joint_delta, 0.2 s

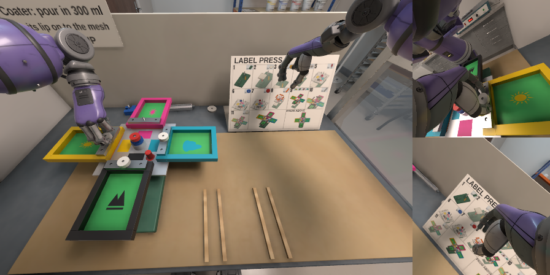R joints 142 59 -109 86 93 -55 14, 618 -304 228, 0 0 -100, 97 25 0, 39, tips 15 20 124, 24 73 125, 6 74 125, -10 40 66. L joints 131 48 -110 77 126 -108 -134, 462 287 153, 0 0 -100, 96 28 0, 31, tips 20 -23 125, 24 -70 126, 5 -67 125, -10 -43 56. Torso joints 388. Base. Head -2 50. Camera 177 -4 463, 65 -3 -76, -4 -100 0

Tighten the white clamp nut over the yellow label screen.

R499500500498501500498501t500499500i500500500m500500500r500500500 L496532509502536546608488t495494500i500507500m501505500r500503511 B500500500
